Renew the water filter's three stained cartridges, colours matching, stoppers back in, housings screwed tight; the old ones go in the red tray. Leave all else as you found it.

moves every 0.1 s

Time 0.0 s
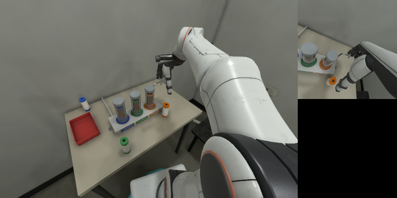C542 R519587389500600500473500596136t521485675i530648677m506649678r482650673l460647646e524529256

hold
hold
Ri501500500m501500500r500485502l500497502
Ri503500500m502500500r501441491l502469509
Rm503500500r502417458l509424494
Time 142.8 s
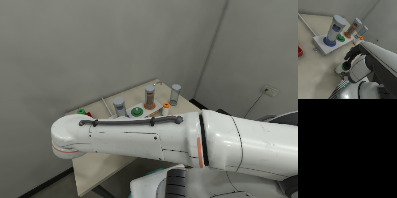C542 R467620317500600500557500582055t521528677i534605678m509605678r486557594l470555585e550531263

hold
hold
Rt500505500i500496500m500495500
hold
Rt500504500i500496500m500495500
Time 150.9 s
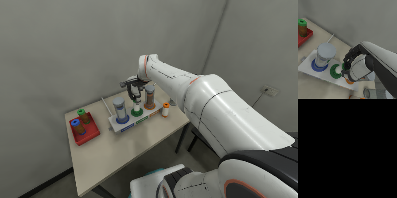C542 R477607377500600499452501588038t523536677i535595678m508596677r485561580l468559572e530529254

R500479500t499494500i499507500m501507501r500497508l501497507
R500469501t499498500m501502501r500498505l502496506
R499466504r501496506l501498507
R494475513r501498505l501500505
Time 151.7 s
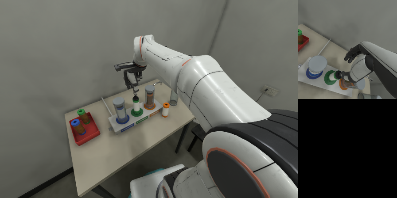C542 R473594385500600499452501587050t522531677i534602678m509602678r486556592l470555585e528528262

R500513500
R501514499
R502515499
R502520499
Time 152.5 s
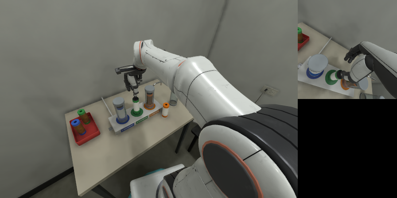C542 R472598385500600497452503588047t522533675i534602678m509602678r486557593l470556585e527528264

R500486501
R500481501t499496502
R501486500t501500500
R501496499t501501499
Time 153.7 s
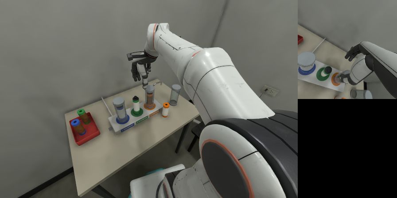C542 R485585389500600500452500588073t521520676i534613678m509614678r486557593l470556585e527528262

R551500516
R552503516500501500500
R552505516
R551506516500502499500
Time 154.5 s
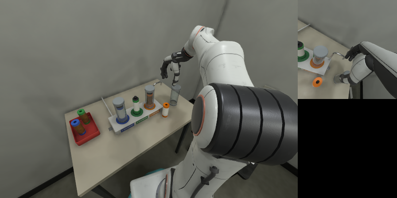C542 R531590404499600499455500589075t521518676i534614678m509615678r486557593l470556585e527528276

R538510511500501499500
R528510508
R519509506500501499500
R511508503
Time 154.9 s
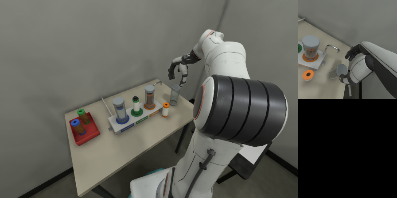C542 R543594407499600499456501590075t521518676i534614678m509615678r486557593l470556585e530529283

R506508501
R502506500
R501504499
R500502499
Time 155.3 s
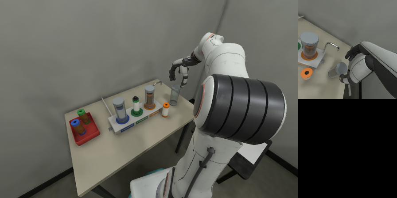C542 R544597408500600499456501590075t521518676i534614678m509615678r486557593l470556585e530529283

hold
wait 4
R499499499
hold
hold
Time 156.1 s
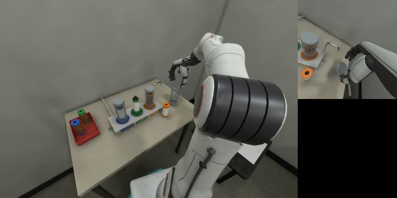C542 R543597408500600499456501590075t521518676i534614678m509615678r486557593l470556585e530529283

hold
R499508498
R499516497
R499518498
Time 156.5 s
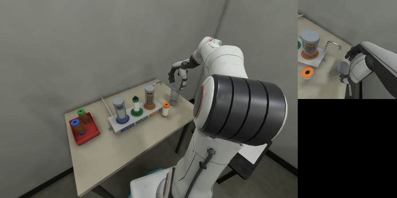C542 R543601407500600499456501590075t521518676i534614678m509615678r486557593l470556585e530529283

R500514499
R500512499
R500509499
R500504499
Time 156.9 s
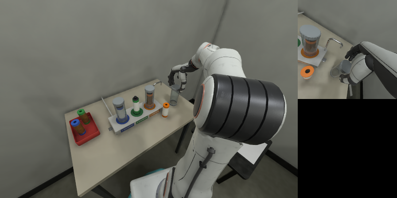C542 R543606407500600499456501590075t521518676i534614678m509615678r486557593l470556585e530529283

hold
hold
Rt500504500i500497500m500497500
Rt500507500i500495500m500495500
Rt500506500i500495500m500495500
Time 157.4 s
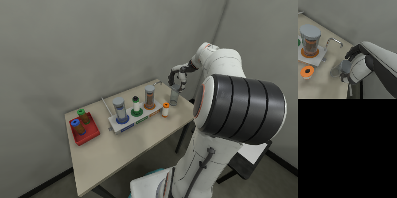C542 R543607407500600499456501590066t522523676i534611678m509611678r486557593l470556585e530529283

Rt500504500i500495500m500495500
Rt500503500i500495500m500495500
Rt500503500i500495500m500495500
Rt500503500i500495500m500494500
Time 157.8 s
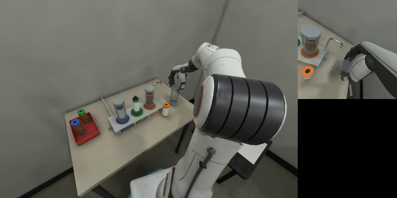C542 R543606407500600499456501590058t522526676i534605678m509606678r486557593l470556585e530529283

Rt500504500i500495500m500500499
Rt499500500i499500500m500499499
Rt501514498i499495499m500492498r500501498l500500498
Rt502529494i498487497m499484496r500500496l501500496
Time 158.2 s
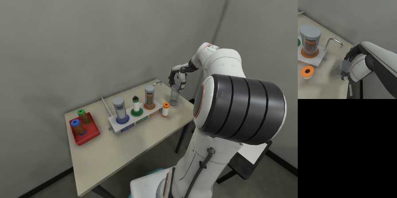C542 R543606407500600499456501590054t521528676i533603678m509604678r486557592l470556584e530529283

Rt504540489i498481496m499480494r500500496
R500498499r500500496l501501496
R500491499t503539489i498480496m499479494r500501496l501501496
R500481499500498500500i498480495r500501496
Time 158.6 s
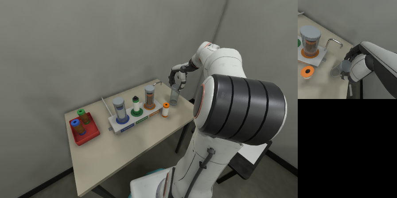C542 R543604407500600499456501590052t522529676i533602678m508603678r486557586l470557578e530529283

R500469496500496500500r500501496l500501497
R498460492500494500500r500501496l500501497
R495453485500492500500
R492452478500491500500m500480493r499501497l500501497
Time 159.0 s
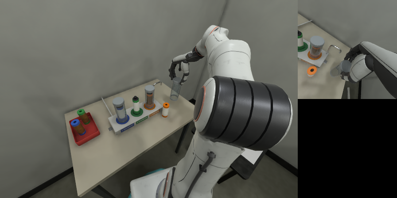C542 R542587402500600499447501585052t522529677i533602678m508603678r486558582l470558575e530529281

R488456471500491500500
R484461466499490500500r499502498l500501498
R478466463499490501500
R473470463499491501500
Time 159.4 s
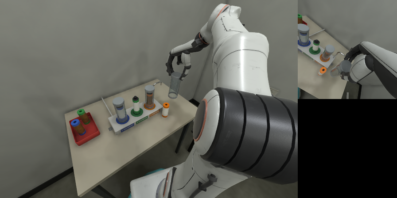C542 R535573390500600500437500577052t522529677i534602678m509603678r485560580l469559573e526528272

R468475465499491500500r500502499
R463478467499490500500
R457481471498490501500
R454483477498490501500
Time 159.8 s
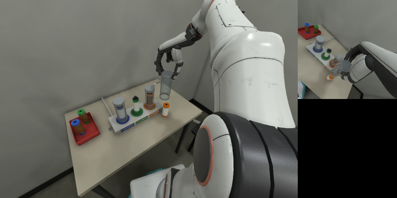C542 R520564376501600500426500568052t522529677i534602678m509603678r486561579l469559573e523528262

R451486484499491501500
R449488490499491501500
R448490497499491501500
R448492503500491501500
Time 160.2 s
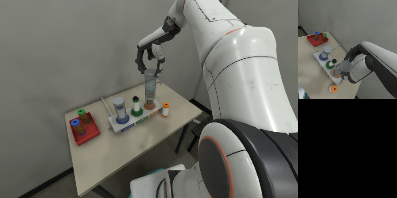C542 R495558372502600499417502556052t522529677i534602678m509603678r486561579l469559573e525528261

R452495507500491501500
R460498510500492502500
R470501510500494502500
R479503508500496502500
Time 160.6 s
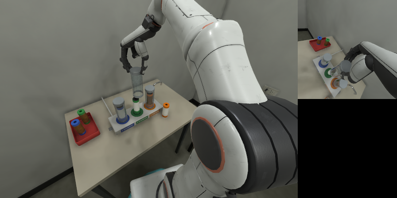C542 R480558376502600499411502546052t522529677i534602678m509603678r486561579l469559573e526528269

R488505505
R495506502
R499506500501499501500
R500504499
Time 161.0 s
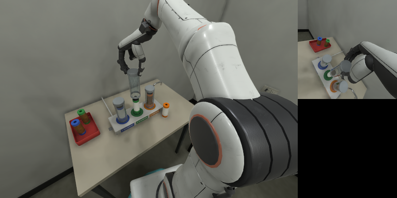C542 R477561377501600499411501545052t522529677i534602678m509603678r486561579l469559573e525528270

hold
hold
Rt502540488
R501499500
hold
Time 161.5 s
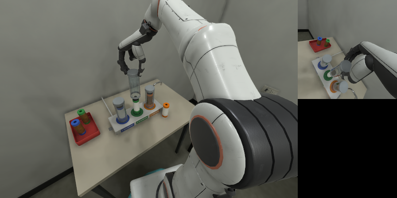C542 R477562377500600500411500545052t521529676i534602678m509603678r486561579l469559573e525528270

hold
hold
R502499499
hold
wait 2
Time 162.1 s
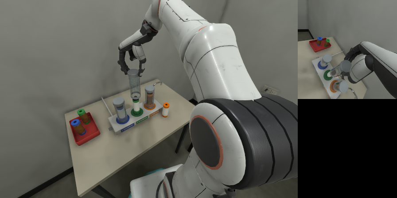C542 R477562377500600499411500545052t521529676i534602678m509603678r486561579l469559573e525528270

R500509499
R499521498
R499533498
R500541499
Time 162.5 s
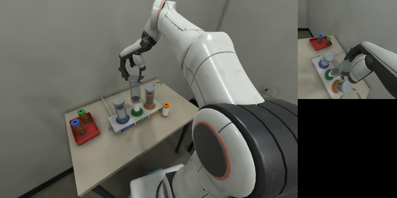C542 R477571376500600499411501545052t521529676i534602678m509603678r486561579l469559573e526528268

R501543499
R501539499
R501530499
R501522500
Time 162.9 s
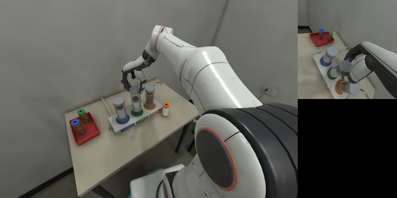C542 R477588376500600499411501545052t521529676i534602678m509603678r486561579l469559573e526528265

R501514500
R501509499
R501506499
R501505499
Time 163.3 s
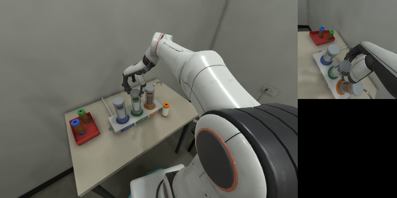C542 R477594376500600499411501545052t521529676i534602678m509603678r486561579l469559573e526528265

R500504500
R500503500
R502501500
hold
hold
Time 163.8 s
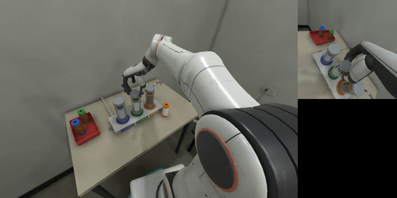C542 R477595376500600500411500545052t521530676i534602678m509604678r486561579l469559573e526528265

R502502500500511500500
R501502500500523500500
R501502500500527500500
R502502500500527500500
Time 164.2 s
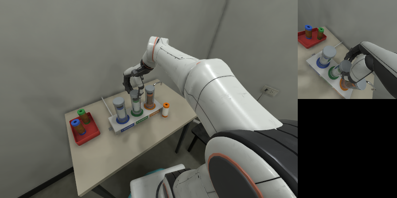C542 R476595377500600499425501567052t521530676i534602678m509604678r486561579l469559572e528528259

R502502500500528499500
R501502500500527499500
R501502500501526499500
R502501500501524499500
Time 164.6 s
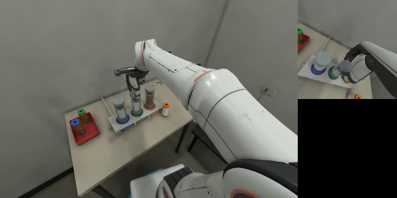C542 R476595377499600499458501591052t521530676i534602678m509604678r486561579l469559572e532529253

R502497500500514499500
R502494500
R502494500500501500500
hold
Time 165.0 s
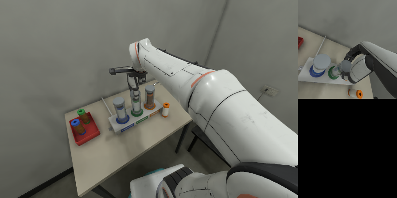C542 R476595377499600499470501595052t521530676i534602678m509604678r486561579l469559572e533530253

hold
R502497499t502528493i498486497m500485496
R501499499t500508499i499496499m500495499
Rt500499500i500501500m500501500
Rt500499500i500501500m500501500
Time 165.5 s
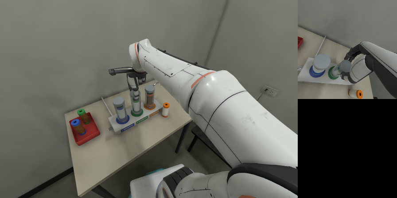C542 R476595377500600499470501595055t521528677i534604678m509605678r486561579l469559572e533530253

Rt500499500i500501500m500501500
R501499501t500498500i500502500m500502500
R499498508t500493500i500506500m500505500r500499502l500499502
R496497514500499500500t500488500i500511500m500510500r500498506l501497504
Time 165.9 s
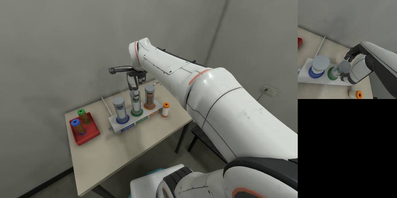C542 R476594378500600499470501596063t522523677i534607678m509609679r486561580l469559573e532529254

R485498512500497500500t499491499i500507500m500506499r500495507l501497508
R476499508500494500500r500498508l501499505
R474499511501493500500t501504500r500500505l501500503
R478499518501493500500t500509500r500501505l501500502
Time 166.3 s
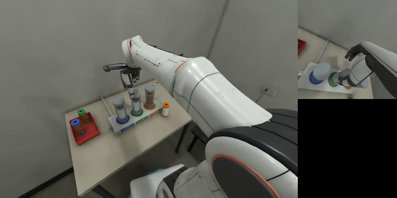C542 R466594384500600499462501593086t525507676i534614678m509614678r486558590l470556580e529528262

R488499524501493501500t498512500r500500503l500500502
R498500527500492501500t495513500r500500503l500500502
R510500525501492500500t491511500l500500503
R520500520501492500500t487505500
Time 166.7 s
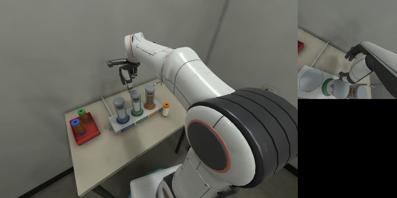C542 R466594394501600499453501589066t525527676i534614678m509615678r486558593l469556584e525528271

R526501509501492501500t488498500
R527501498500492501500t492493500
R523500487500492500500t496491500l501499500
R519500479500493500500t499490501
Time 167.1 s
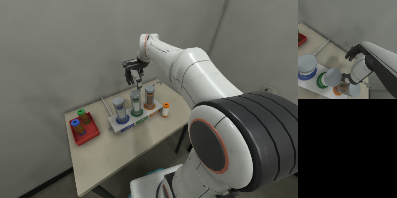C542 R476595392500600499443501582069t514524676i534614678m509615678r486558593l470555584e525528270

R510500473500493500500t502491501
R500500471500493500500t505492501
R489499473500493500500t507495500
R481499477499493500500t508498500
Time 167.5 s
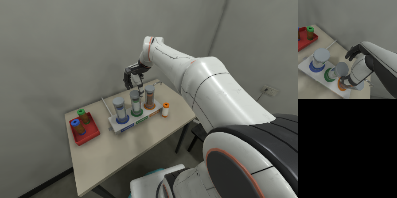C542 R474595381500600500434500576082t517511676i534614678m509615678r486558593l470555584e528528261

R474500485499494500500t508502500
R470500495499494500500t506506500
R471500506499493500500t504508501
R476500515500493500500t500510500
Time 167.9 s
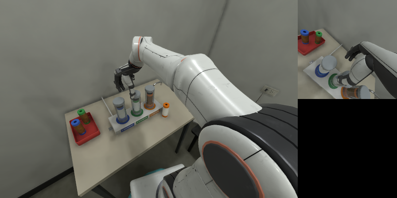C542 R463595380501600499427501569081t528512677i534614678m509615678r486558593l470555584e528528264

R485500523500493501500t496511500
R495500526500492501500t493509500
R507501526501492501500t490505500
R517501522501492501500t487498500
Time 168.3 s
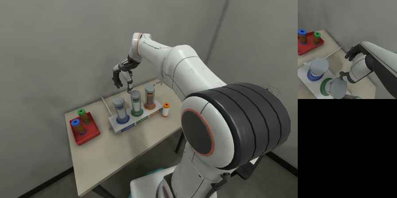C542 R461595388501600499421501562065t526528676i534614678m509615678r486558593l470555584e524528275

R524501512500493501500t491493500
R527501503500493500500t493489500
R526501491500493500500t498486501
R522500484500493500500t501487501
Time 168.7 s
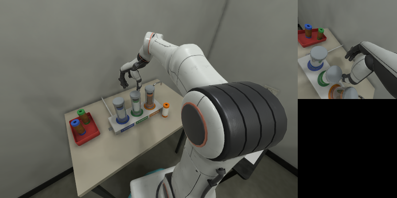C542 R470595390500600499415501552070t514523676i534614678m509615678r486558593l470555584e524528277

R513499487t504490501
Rt506494500
Rt505498500
Rt505500500
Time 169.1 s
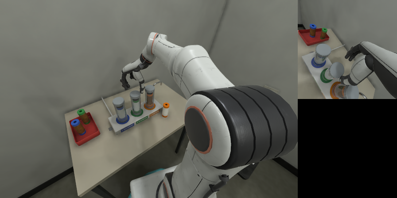C542 R474595387500600499413501549080t518513677i534614678m509615678r486558593l470555584e524528275

R501500498t505502500
R502500492t505503500
R503501485t505504500
R501501481t506505500
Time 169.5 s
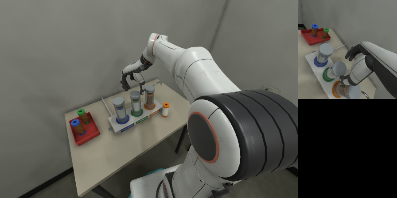C542 R475596383501600499413501549080t520513676i534614678m509615678r486558593l470555584e525528272

R499501481t506506500
R503502484t505507500
R509503488t504507500
R509502493t501505500
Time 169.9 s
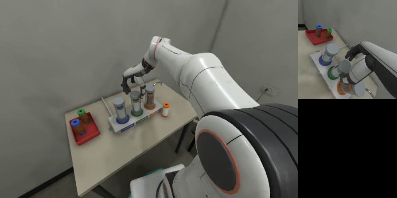C542 R477597377500600499413501550073t525520676i534614678m509615678r486558593l470555584e526528265

Rt497500500
Rt496498500
hold
Rt499503500i500497500m500498500
